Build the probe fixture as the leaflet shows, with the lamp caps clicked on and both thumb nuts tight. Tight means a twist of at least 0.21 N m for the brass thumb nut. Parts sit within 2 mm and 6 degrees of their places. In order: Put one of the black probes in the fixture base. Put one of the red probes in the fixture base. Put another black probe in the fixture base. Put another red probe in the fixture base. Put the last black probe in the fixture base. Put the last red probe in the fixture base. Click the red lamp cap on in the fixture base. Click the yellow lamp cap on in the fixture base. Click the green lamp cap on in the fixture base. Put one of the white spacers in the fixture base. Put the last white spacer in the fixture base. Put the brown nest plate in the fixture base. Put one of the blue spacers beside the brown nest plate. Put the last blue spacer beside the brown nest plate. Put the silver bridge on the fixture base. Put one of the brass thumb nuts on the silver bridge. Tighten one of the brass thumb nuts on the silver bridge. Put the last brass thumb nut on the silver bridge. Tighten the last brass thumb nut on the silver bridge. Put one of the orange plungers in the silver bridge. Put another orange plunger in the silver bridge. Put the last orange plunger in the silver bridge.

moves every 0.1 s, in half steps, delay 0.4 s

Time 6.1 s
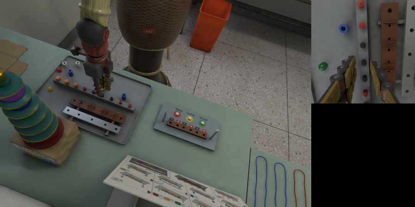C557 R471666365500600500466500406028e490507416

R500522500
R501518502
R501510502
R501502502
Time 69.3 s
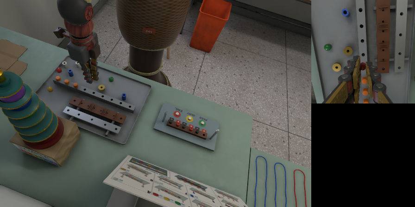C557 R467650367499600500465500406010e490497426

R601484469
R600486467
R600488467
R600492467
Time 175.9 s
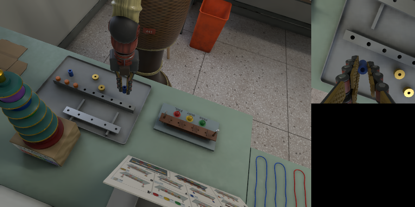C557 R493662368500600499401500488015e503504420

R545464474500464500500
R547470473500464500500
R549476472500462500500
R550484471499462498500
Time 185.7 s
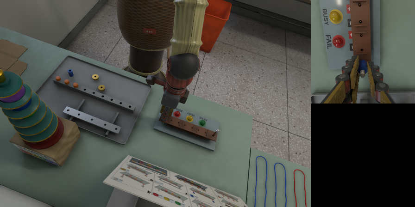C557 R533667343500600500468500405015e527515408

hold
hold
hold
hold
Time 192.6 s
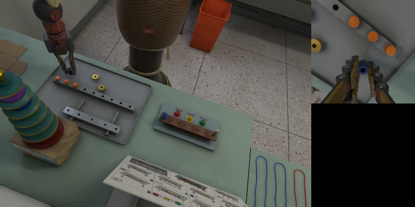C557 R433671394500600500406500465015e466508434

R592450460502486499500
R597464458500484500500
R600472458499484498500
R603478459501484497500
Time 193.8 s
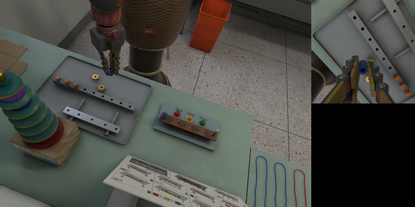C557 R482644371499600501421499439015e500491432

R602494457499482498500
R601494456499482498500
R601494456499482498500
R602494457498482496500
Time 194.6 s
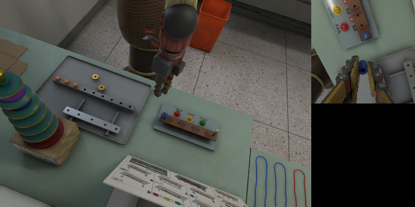C557 R527642351499600501441500419015e523496422

R601498456499486498500
R600504458499486498500
R597510460499486498500
R582526466499488498500
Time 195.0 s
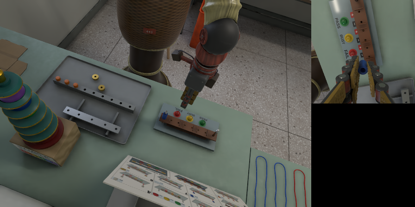C557 R552641340499600501454500411015e537503416

R563538474498490496500
R535542486498492496500
R513536495
R499520503
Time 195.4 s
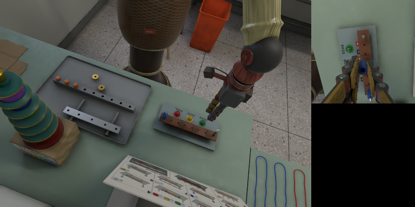C557 R571642331499600501462501407015e546510411

R496504505
hold
hold
hold
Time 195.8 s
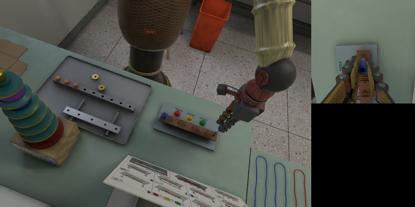C557 R581651326500600501468501405015e551520406

hold
R495496503
R494496501
R495496503
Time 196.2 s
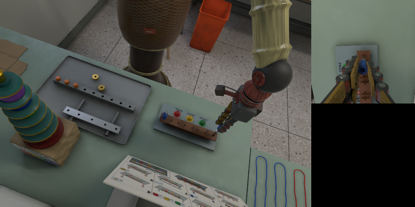C557 R581652327500600500468501405015e551520406

hold
hold
hold
R498498501
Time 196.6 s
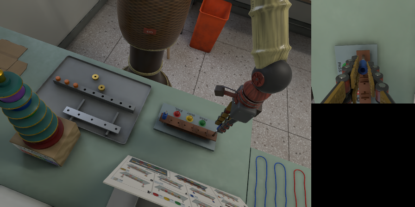C557 R580652326500600501468501405015e551520406

R498504501
R499508503
R499508503
R499506503
R499506503
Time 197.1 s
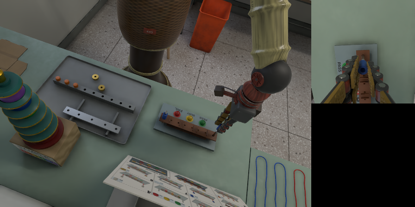C557 R580653326500600501468501405015e551520406

R497508504
R496508502
R496508502
R499506503
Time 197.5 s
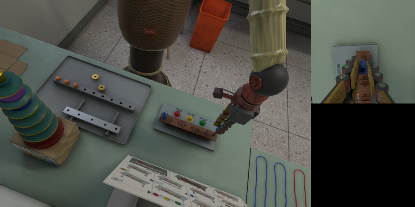C557 R581655326500600501468501405015e551522406

R499504503
hold
hold
hold
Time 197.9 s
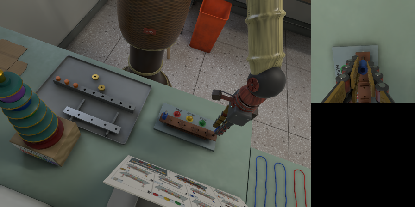C557 R580657326500600501468501405015e551524405

hold
hold
hold
R497494504
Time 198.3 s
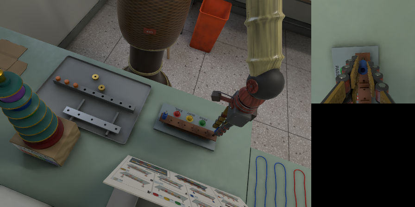C557 R581659326500600501468501405015e552524404

hold
hold
R497502504
R497512504
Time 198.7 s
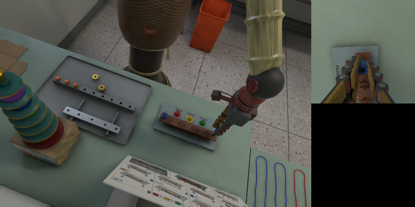C557 R581658326500600500468500405015e551524405

R497522504
R497526504
R497524504
R497518504
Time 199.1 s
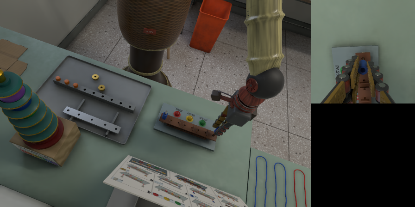C557 R581659326500600500468500405015e551524405

R497512504
R497508504
hold
hold
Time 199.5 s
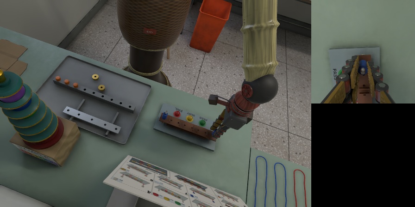C557 R581665326500600500468500405015e552528403

R497498504
hold
R497498504500500500526
R497496504
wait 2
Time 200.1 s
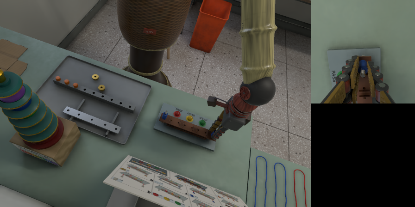C557 R581667326500600500468500405015e552529403

hold
hold
hold
hold
hold
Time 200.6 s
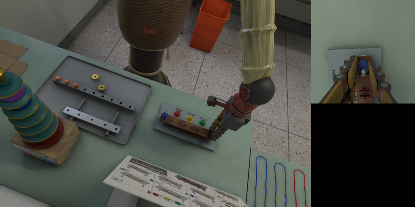C557 R580667327500600500468500405025e552529403

hold
R499494503
hold
R499492503
R496476502
R496454502
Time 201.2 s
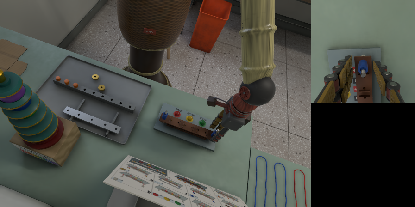C557 R580667327500600500468500405041e552529403

R494432501
R486420503
R464424505
R438440508
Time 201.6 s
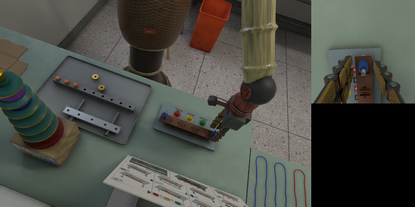C557 R580664327500600500468500405041e552526404

R414458509
R399472510
R393486511
R393492511
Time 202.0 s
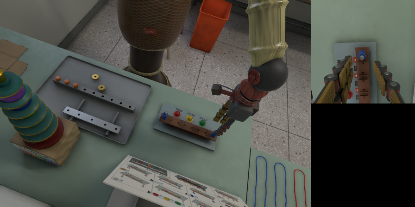C557 R577650327500600500467500405041e549517407

R393496511
R394500513
R394504513
R393504511
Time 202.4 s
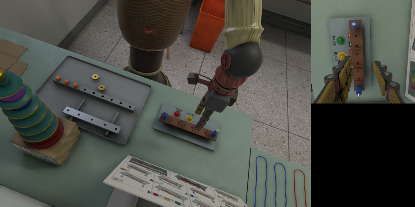C557 R557644329501600500468500405041e537509410

R393504511
R393504511
R393504511
R393506511
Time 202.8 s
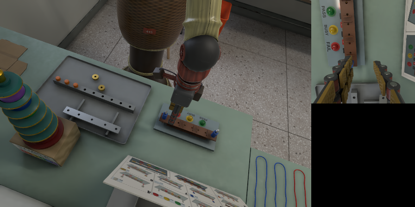C557 R534645332501600500468500405041e526506411

R393506511
R393510511
R395514510
R397520511
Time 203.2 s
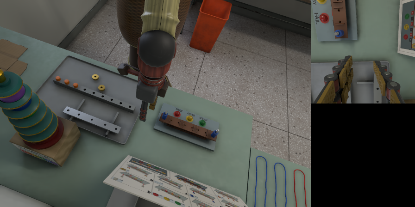C557 R510647334501600500468501405041e514506411

R400530512499502503500
R408540510
R428552509
R451560506
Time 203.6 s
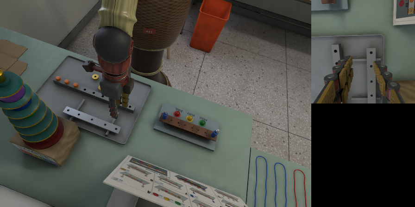C557 R487650336501600500468501405041e501508412

R477554503
R495538503
R504516503498500501500
R505502504
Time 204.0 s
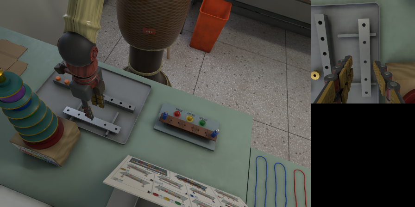C557 R467659338500600500467501406041e490515410

hold
hold
hold
hold
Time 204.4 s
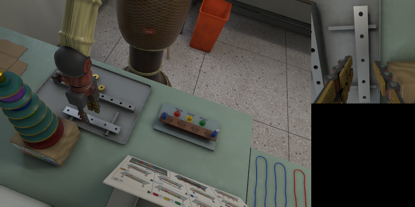C557 R464668339500600500467500406041e487522407

R503498501
R504500500
hold
hold
hold
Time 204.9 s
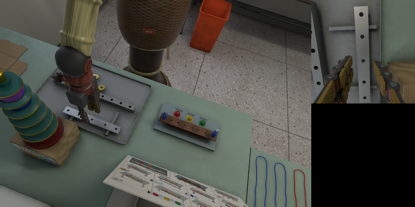C557 R464668339500600500467500406041e487522407

R501506502
R501518502
R501528502
R501530502
R499524503
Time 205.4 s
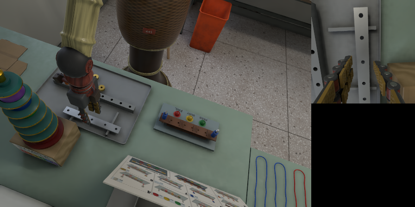C557 R465669339500600500467500406041e488522407

R500514504
R501504502
hold
hold
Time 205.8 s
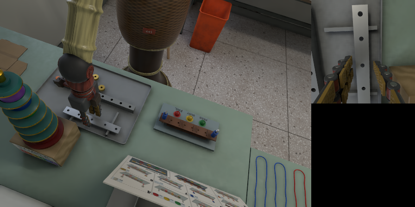C557 R464674338500600500467500406041e487526405

hold
R501496502500500500474
hold
hold
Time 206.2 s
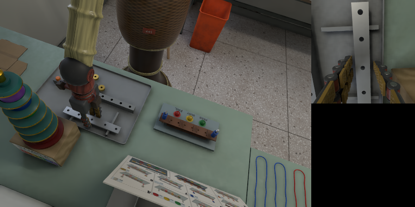C557 R464677339500600500467500406041e487528404

R502496504
hold
hold
hold
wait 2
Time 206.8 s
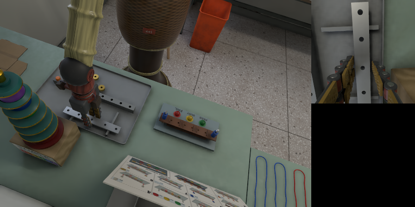C557 R464677339500600500467500406031e487528404

hold
R501476502
R501454502
R507428501
R519414501
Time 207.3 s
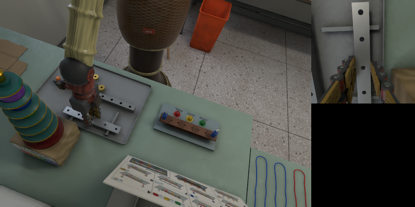C557 R464677339500600500467500406028e487528404

R540410499
R563418499
R580432498
R591442497
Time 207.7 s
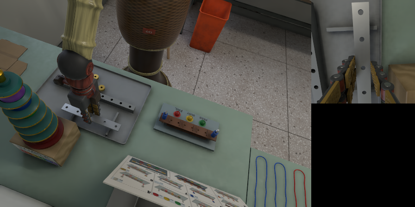C557 R465669339500600500467500406028e488522407

R599454500
R603464498
R603470498
R604476499
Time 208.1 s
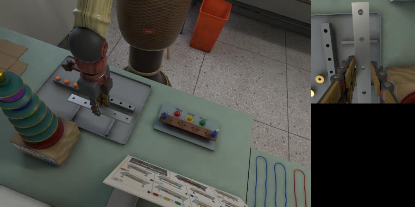C557 R477652338500600500467500406028e496509412

R606480499
R606482499
R603484498
R603488498499498498500
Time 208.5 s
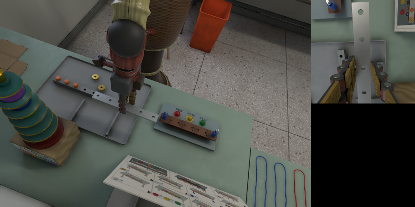C557 R502644337499600500467500406028e511503414

R604494499
R604498499
R601510499
R595522500
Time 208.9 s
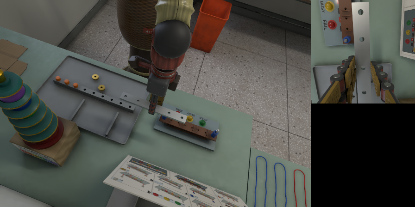C557 R522641336499600500467500406028e520502415

R574538499
R550548501
R524546503
R505534502
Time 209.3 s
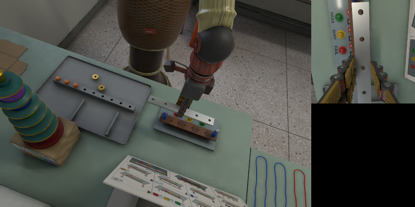C557 R545642335499600500468500405028e532504414

R496516502
hold
hold
hold
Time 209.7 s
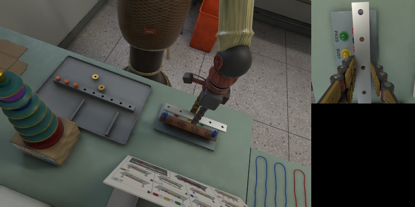C557 R558652334499600501468500405028e539511410

hold
hold
hold
R495494503
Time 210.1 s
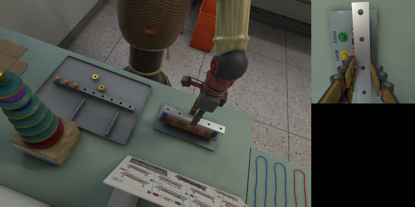C557 R558654334500600500468500405028e539513409

hold
hold
hold
R499498503
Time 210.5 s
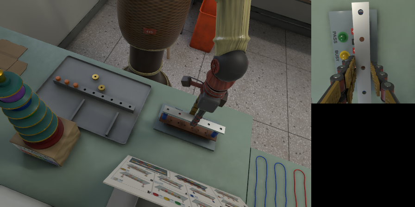C557 R558655334500600500468500405028e539513409

R497504504
R496506505
R496506505
R496506502
R498508501
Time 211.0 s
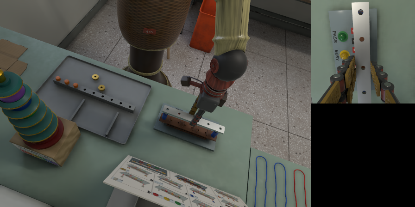C557 R557654334500600500468500405028e539513409

R499506503
R499506503
R497506504
R497506504
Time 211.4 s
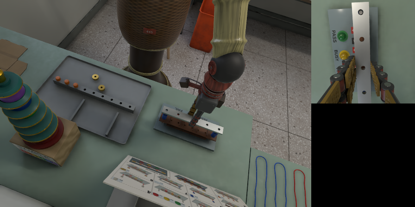C557 R557657335500600500468500405028e539514408

R498506501
R498504501
hold
hold
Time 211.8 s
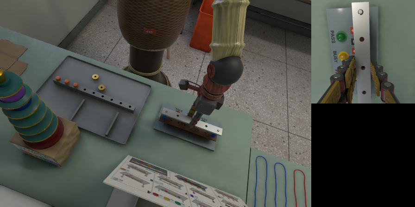C557 R557659334500600500468500405028e539516408

hold
R497494504500500500500
hold
hold
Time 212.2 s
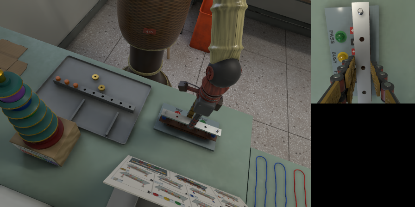C557 R557661334500600500468500405028e539517407

R499500503
R498502501
R498502501
hold
R497498504
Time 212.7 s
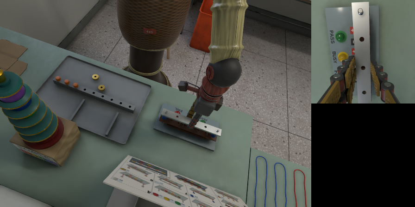C557 R557661334500600500468500405028e539517407

hold
hold
R499498503500500500516
hold
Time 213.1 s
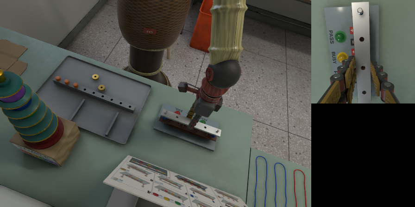C557 R557662334500600500468500405028e540518407

hold
hold
hold
hold
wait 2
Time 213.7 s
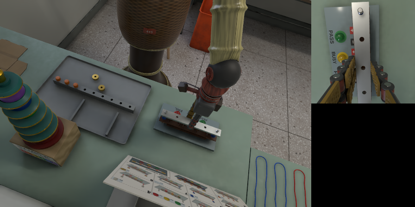C557 R557662335500600500468500405030e540518407

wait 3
R496494502
R496484502
R497468504
R494450506500496500500
R481438512500490500500
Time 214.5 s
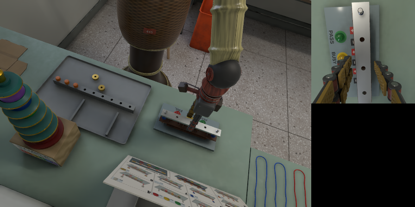C557 R557662334500600500468500405044e540518407

R460436519500484500500
R434448530502478499500
R415464540502474499500
R406478545500472500500
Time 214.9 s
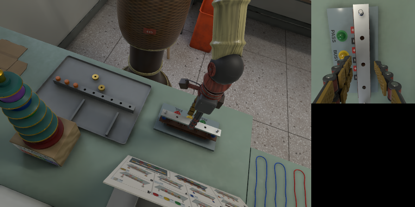C557 R557657335500600500469500405044e539514409

R404488549500470500500
R404496549501468502500
R404500549501468502500
R403504547501466502500
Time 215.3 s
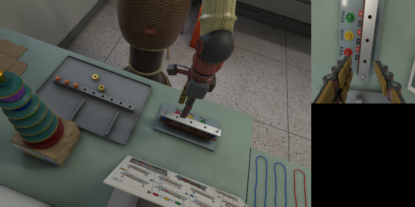C557 R544646341500600500484500401044e531503415

R401506548501466502500
R402508550501466502500
R403508547500466500500
R403510547500466500500
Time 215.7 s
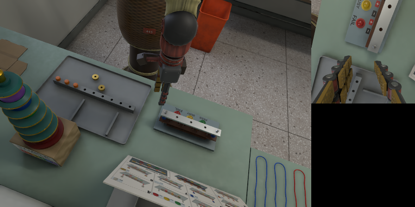C557 R523645351500600500508500400044e521497421

R404514549501468502500
R405518548501468502500
R409526546501470502500
R410536543501472502500
